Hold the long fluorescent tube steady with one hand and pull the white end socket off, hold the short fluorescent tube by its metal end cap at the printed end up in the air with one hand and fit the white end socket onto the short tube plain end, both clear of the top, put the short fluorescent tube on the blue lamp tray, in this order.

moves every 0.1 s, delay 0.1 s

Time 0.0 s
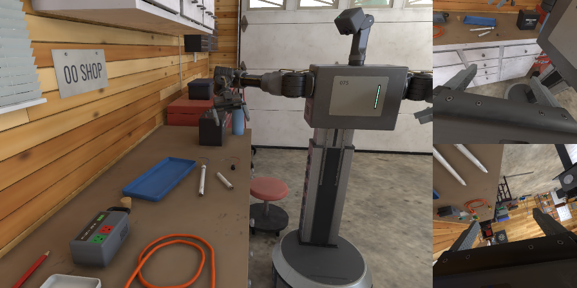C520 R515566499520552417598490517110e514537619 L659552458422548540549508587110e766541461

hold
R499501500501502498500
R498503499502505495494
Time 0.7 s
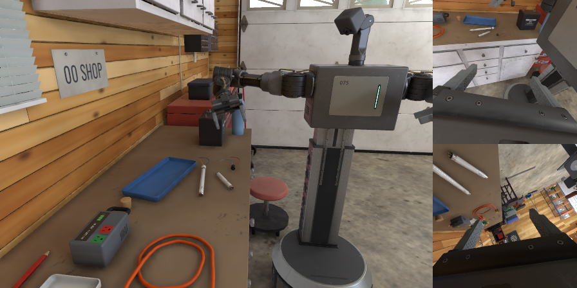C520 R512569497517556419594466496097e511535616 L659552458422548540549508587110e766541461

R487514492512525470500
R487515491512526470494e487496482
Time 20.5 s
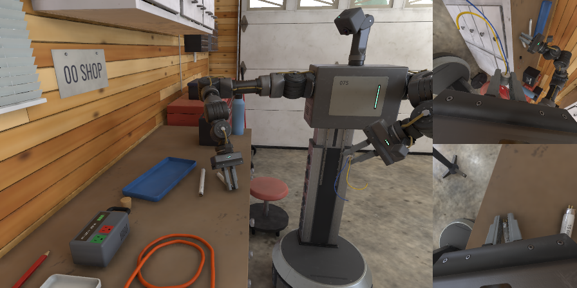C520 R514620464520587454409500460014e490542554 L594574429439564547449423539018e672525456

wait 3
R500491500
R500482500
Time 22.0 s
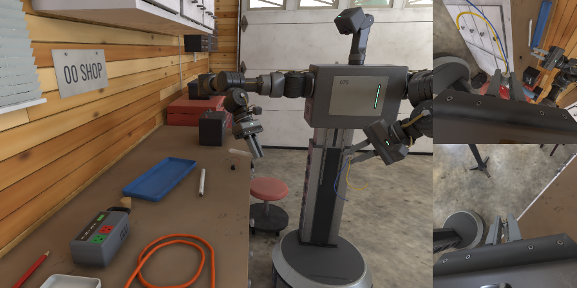C520 R542587464541581458439490421014e490538549 L594574429439564547449423539018e672525456

R562489501491469501500e502502469
R561489501491468501500e505501464
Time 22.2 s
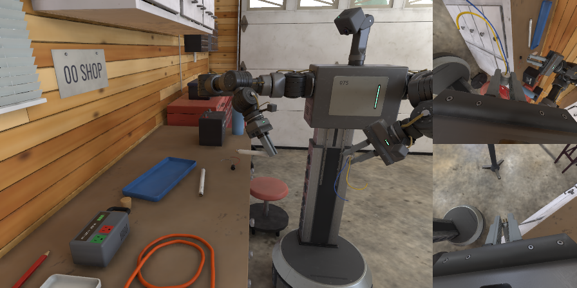C520 R555585464549579463458484411014e491538543 L594574429439564547449423539018e672525456

R561489502492468500500
R561488502492468501500
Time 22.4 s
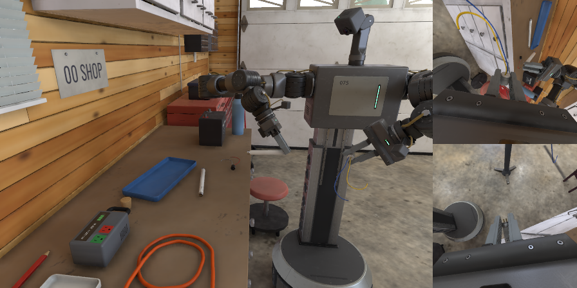C520 R567583464556577470479479405014e492538534 L594574429439564547449423539018e672525456

R560489502492469501500
R560489502491469501500
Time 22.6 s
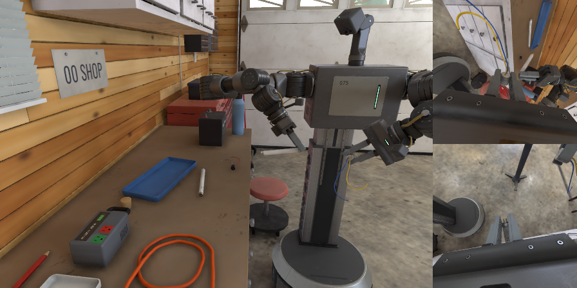C520 R579581465561576479501473404014e495538524 L594574429439564547449423539018e672525456

R559489503492469500500
R560489503492468500500
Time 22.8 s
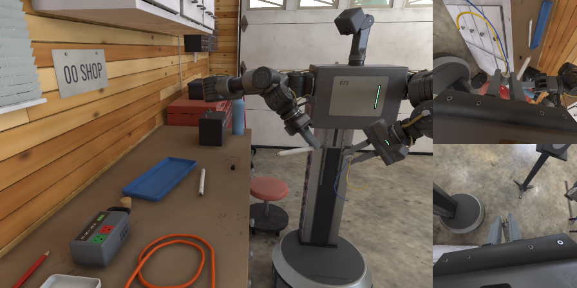C520 R591579465564576488522467408014e500537513 L594574429439564547449423539018e672525456

R559489502492469501500e535490442
R558490502491469501500
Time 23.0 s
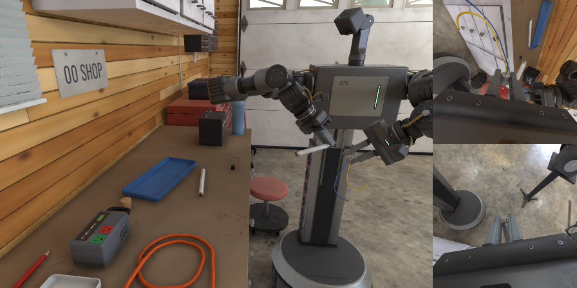C520 R603576466565576499542463417014e507536501 L593574429439564547449423539018e672525456

R554490502491471501500
R549491502492473501500
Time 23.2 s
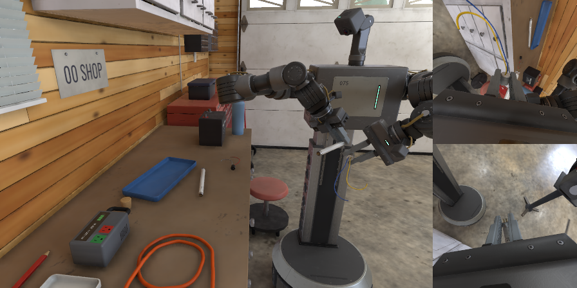C520 R615575466564576508558458430014e516533490 L594574429439564547449423539018e672525456

R533493497494480500500
R516495491497487500500
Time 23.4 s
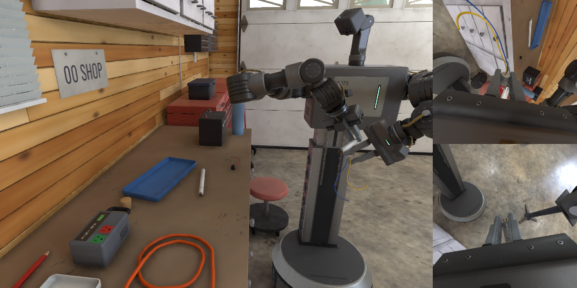C520 R623573466562577514569456443014e524531483 L594574429439564547449423539018e672525456

R500498488
R492500488499499500500
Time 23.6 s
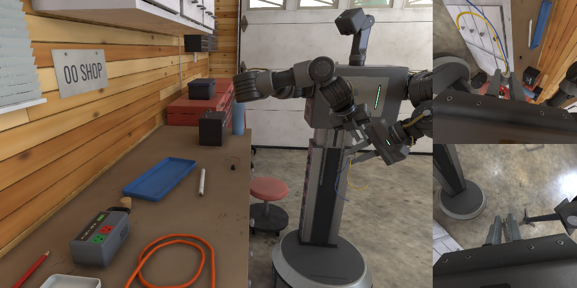C520 R623573463561577517572455446014e527530481 L594574429439564547449423539018e672525456

R493500492
hold
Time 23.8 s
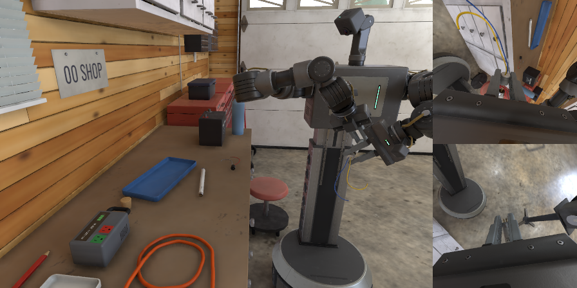C520 R621573461561577516571455446014e526530482 L593574429439564547449423539018e672525456

hold
hold
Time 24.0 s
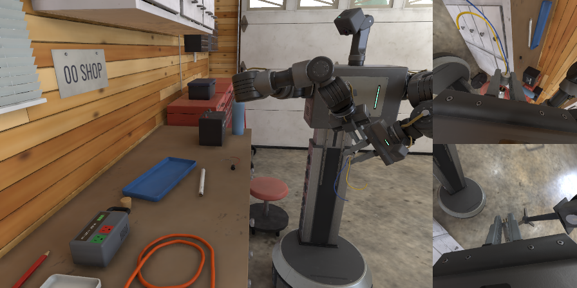C520 R621573461561577516571455446014e526530482 L594574429439564547449423539018e672525456

hold
L501500503
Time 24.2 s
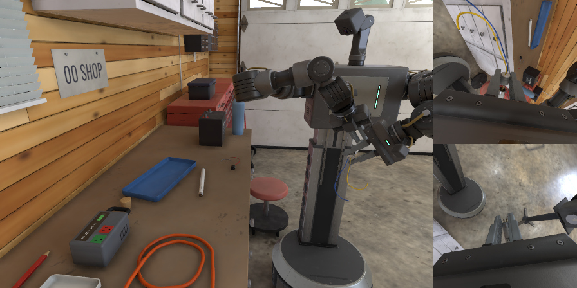C520 R622573461561577516571455446014e526530482 L594574429439564547449423539018e672525456

L503499505
L504499505499501500500e515496494
